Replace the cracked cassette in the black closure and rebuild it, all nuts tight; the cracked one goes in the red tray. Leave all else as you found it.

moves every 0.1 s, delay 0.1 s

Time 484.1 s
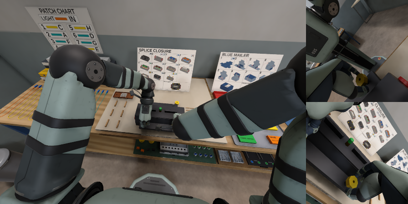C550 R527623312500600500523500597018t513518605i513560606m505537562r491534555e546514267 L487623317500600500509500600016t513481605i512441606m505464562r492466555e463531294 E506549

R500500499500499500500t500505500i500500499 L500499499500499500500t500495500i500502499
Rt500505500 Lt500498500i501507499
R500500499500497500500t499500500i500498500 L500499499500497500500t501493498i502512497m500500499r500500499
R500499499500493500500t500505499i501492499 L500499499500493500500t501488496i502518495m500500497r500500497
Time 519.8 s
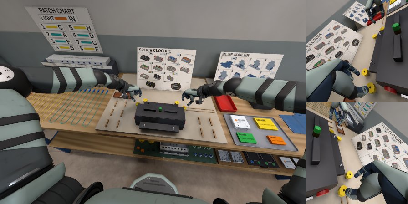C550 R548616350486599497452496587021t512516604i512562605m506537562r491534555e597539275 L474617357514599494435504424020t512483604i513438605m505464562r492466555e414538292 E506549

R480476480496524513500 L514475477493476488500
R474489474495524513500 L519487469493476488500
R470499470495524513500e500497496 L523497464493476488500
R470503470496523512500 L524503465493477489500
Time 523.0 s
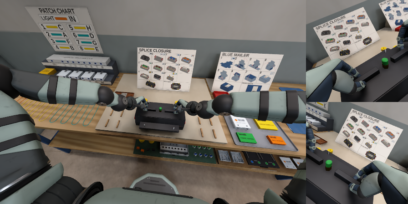C550 R529618333455589504510500600002t512528603i514549604m506537555r492534550e597537273 L489619337545589495490500401002t513471605i513451605m505464560r492466554e414536289 E506549

Lr500500498
Ri498481491m500501499r500501499 Lm500500497r500500498
Lr500500498
hold
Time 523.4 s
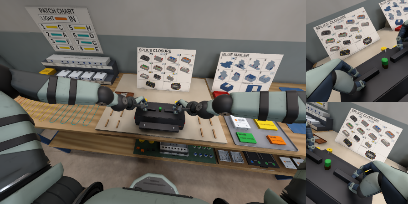C550 R529618334455589504510500599002t514529603i517549604m506537553r492535548e597537273 L489619337545589495490500401001t513471605i513451606m505464557r492466551e413536289 E506549

Rt504520492r500501499 Lm500500497r500500498
hold
hold
Lm500499498r500499498e492511503
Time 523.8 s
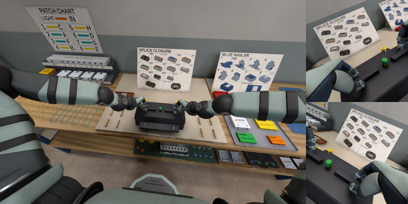C550 R529618334455589504510500600002t513529603i515549604m506538553r492536547e597537273 L489619337545589495490500401001t513471605i513451606m505463554r492466549e413536289 E506549

Le485522505
Le483526506
Le485526506
Lt502474489r500499499e487526506
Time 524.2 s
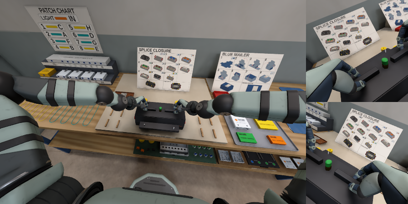C550 R529618334455589504510500600003t513529603i515549604m506538553r492536547e597537273 L490618337545589495490500401002t513471604i513451606m505462553r492465547e409542291 E506549

Le489526506
Le490525505
Le492525505
Le494522504
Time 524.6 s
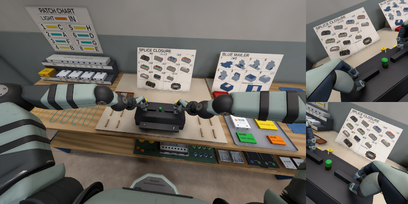C550 R529618334455589504510500600003t513529603i515549604m506538553r492536547e597537273 L489618337545589495490500401002t513471605i513451606m505462553r492464547e404553293 E506549

R500498499 L499497499
R500495499 L499495498
R500490499t505520491i502482491 L500490498
R501485499 L500485498
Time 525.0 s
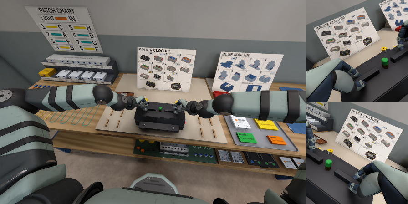C550 R529617333455589504510500600003t513528603i515549604m506538553r492536547e597536272 L489618337545589495490500401002t513471605i513450606m505462553r492464547e403558294 E506549

R500481498 L500480499
R501477498 L501477498500500499500
R504475498t504520492i500481491 L505475498
R511476497 L512476497
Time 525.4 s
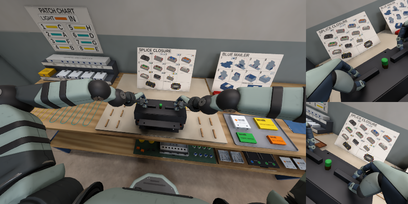C550 R530608333455589504510500600002t514529603i516549604m506538553r492536547e597532267 L490608337545589495490500401002t512471605i513450606m505462553r492464547e403553292 E506549

R524484495 L524483494
R535491493 L535490492e532489516
R543496492 L543496491
R545498491e532522471 L545499491
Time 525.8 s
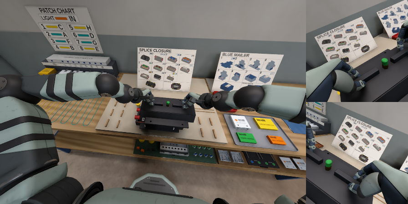C550 R542603331455589504510500600003t513528603i514549604m506538553r492536547e607534257 L503604335545589495490500401002t512471605i513450606m505462553r492464547e415547298 E506549

R545499491t507521491i503482492 L545499490
R544499491 L544499490
R543499491 L544498490
R543499491e520529473 L543499490
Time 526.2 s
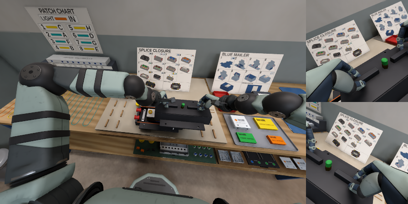C550 R561604328455589504510500600003t513528603i513549604m506538553r492536547e618545244 L522604332545589495490500401002t512471605i513450606m505462553r492464547e434542302 E506549

R543499491e519537476 L543499491
R543499491e517543480 L544499491
R543498491e512538483 L544498490
R543498491e508532486 L543498490
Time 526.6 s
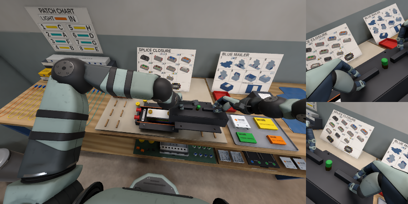C550 R580603325455589505510500600003t513528603i513549604m506538553r492536547e625562234 L540604328545589495490500400002t512470605i513450606m505462553r492464547e453541303 E506549

R542498491 L543499490
R541500491 L542500490
R538502492500500500500 L538503491e539510492
R531507494 L531508493e531516496
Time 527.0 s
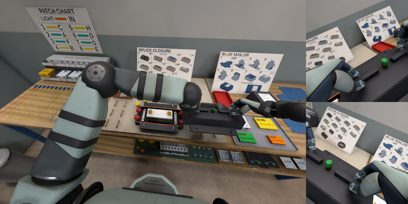C550 R598604322455589505510500600003t513528603i514549604m506538553r492536547e626571229 L558605326545589496490500400002t512470605i513450606m505462553r492464547e471543299 E506549

R518516496 L519517496e521520501
R508524498 L508525498e513519503
R501529499 L501530498
R498529499 L499530498
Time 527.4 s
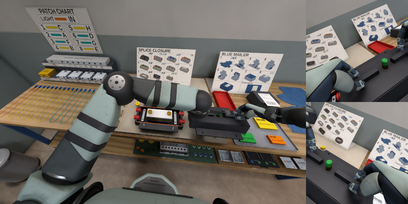C550 R603614321454589504510500600003t513528603i514549604m506538553r492536547e627576227 L563614325545589496490500400002t512470605i513450606m505462553r492464547e477550300 E506549

R498527498 L499527498
R499522499 L499522498
R499514499 L499514498
R498507499 L499507499
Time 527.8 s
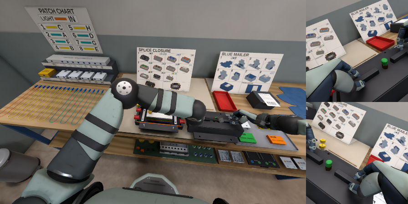C550 R603623321455589504510500600003t513528603i514549604m506538553r492536547e626579226 L563624324545589496490500400002t512470605i513450606m505462553r492464547e478555301 E506549

hold
hold
hold
L499499499
R498500499 L499501499
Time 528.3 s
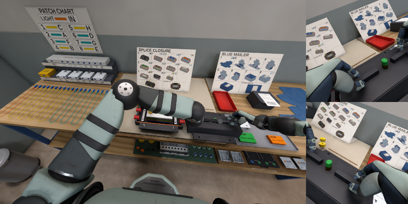C550 R603625321455589505510500600003t513528603i514549604m506538553r492536547e627579226 L563625325545589496490500400002t512470605i513450606m505462553r492464547e478556302 E506549

R498502499 L499502499
R498503499 L499503498
R499504499 L499504498
R499498499 L499498499
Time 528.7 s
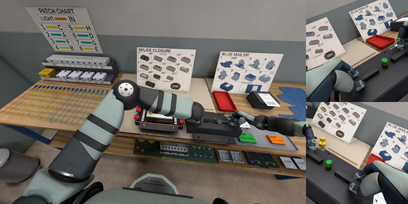C550 R603625321455589505510500600003t513528603i514549604m506538553r492536547e627580226 L563626325545589496490501400001t512470605i513450606m505462553r492464547e479556302 E506549

Lt504475489
hold
hold
hold
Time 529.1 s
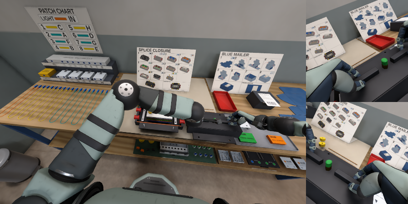C550 R603625321455589505510500600003t513528603i514549604m506538553r492536547e627579226 L563626325545589496490500400001t512470605i513450606m505462553r492464547e478556302 E506549

hold
R498499499t505516494i502486494 L499499498t503481492i504520491
Rt502505498i501495498 Lt501493498i501507498
Rt500499500i500501500 Lt500501500i500499500
hold
Rt501500500i500501500 Lt500501500
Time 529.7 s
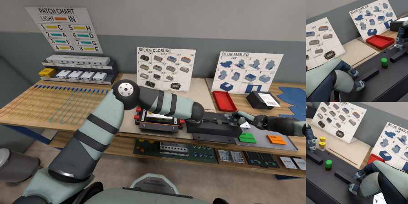C550 R603625321455589505510500600005t513527603i514551604m506538553r492536547e627579226 L563626325545589496490500401004t512471605i513448606m505462553r492464547e479556302 E506549

Rt501500500 Lt500501500i500500499
Rt501497500i500503500 Lt501503500i500498500
Rt501492500i500508500m500499503r500499502 Lt501507499i500494499m500500502r500501502
Rt500488501i499512501m500500505r500499504 Lt501509500i500491500m500502504r500502505
Rt499491501i499509501m500500505r500499504 Lt500510500i500490500m500501506r500502505
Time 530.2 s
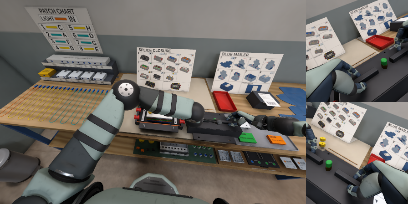C550 R603625321455589505510500600013t514522604i514556604m506537554r492536548e627579226 L564626324545589496490500401011t513476604i513444605m505463554r492465548e479556302 E506549

Rm500500505r500499505 Lt500508500i500494500m500500505r500501505
Rm500499504r500499504 Lm500499505r500500504
Ri500501500m500499503r500499504 Lt500502500
Rm500500502 Lm500500502r500500502
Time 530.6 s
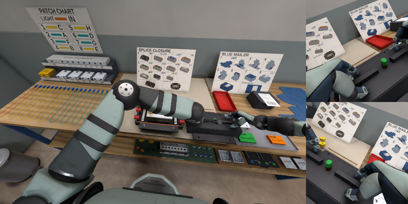C550 R603625321455589505510500600023t513514605i513563605m506537561r492534554e627579226 L563626325545589496490500401023t513485604i513436605m505463561r492466554e479556302 E506549

hold
R499495499 L499494499
R497489499500499499500 L497488500500502500500
R490480500501496498500 L491480501502508501500
R480475503502492497500 L483475503504516502500
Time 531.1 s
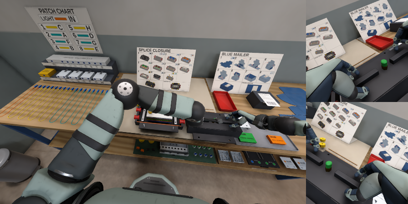C550 R603624321455589504510500600024t513514605i513564605m506537562r492534555e626579227 L563624325545589495489500401023t513485605i513436605m505463562r492467555e478555302 E506549

R466478505502487494500 L472478505507526503500
R455484507503483492500 L463485508508533504500
R448492508504481492500 L456492509509536504500e437499511
R445497509504481492500 L454496509510537505500e440505507
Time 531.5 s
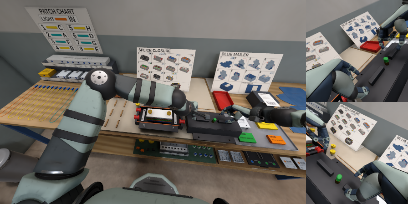C550 R588615324463593500489496599024t513514605i513564605m506537562r492534555e626567235 L551615327536592488451508413023t513485605i513436605m505463562r492467555e453548306 E506549

R445499509504481492500 L454499508510537505500
R445498508504480492500 L454499508509538505500
R445498508504480492500 L453499508509538505500
R444498508504481492500 L453499508510537505500
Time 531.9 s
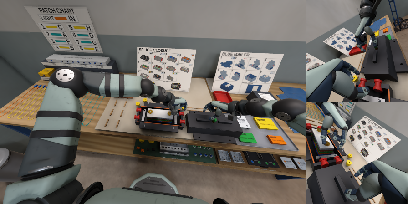C550 R569615327474596496464494593024t513514605i513564605m506537562r492534555e622556245 L534615330524596485416512446023t513485605i513436605m505463562r492467555e437549306 E506549

R444499508504481492500 L454500507510537505500
R444499508504481492500 L454500507509537505500
R445499508504481492500e465483543 L454499507509537505500
R446499508504481492500 L454500507509537505500
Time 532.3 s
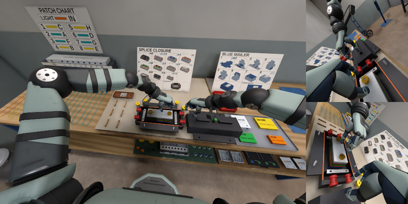C550 R543615331489599496436496577024t513514605i513564605m506537562r492534555e607543267 L512615333509599490401509505023t513485605i513436605m505463562r492467555e429546303 E506549

R451502507504483493500 L459503505508533505500
R459506505503486494500 L466507504507527504500
R475508503502491497500 L479509502505517503500
R489509501502496499500 L490510500502509502500
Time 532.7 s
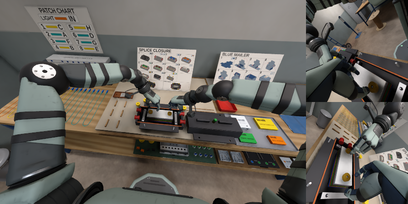C550 R526617333499600499421500561024t513514605i513564605m506537562r492534555e596540276 L498617336502600498410502544023t513485605i513436605m505463562r492467555e431542301 E506549

R498506499501499500500 L498506499
hold
hold
hold
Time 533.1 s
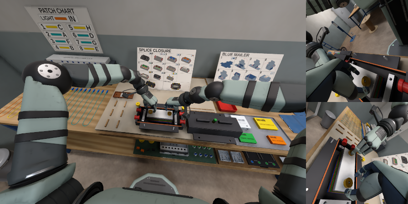C550 R523619334500600500419500558024t513514605i513564605m506537562r492534555e593541279 L495619336500600500414500551023t513485605i513436605m505463562r492467555e432542302 E506549

R499500500500491500500t500502500i500499500 L500502499501493500500t500498500i500502500
R499501500500483500500t500504500i500497500 L501504499501488500500t500496500i500503500e489506500
R499505500500484500500t501512498i501489498m500500499r500500498 L500506499500489500500t501488498i501511498m500500499r500499499
R499509499500489500500t500501500i500498500m500500501r500499500 L500509499500493500500t500498500i500502500m500500501r500499500
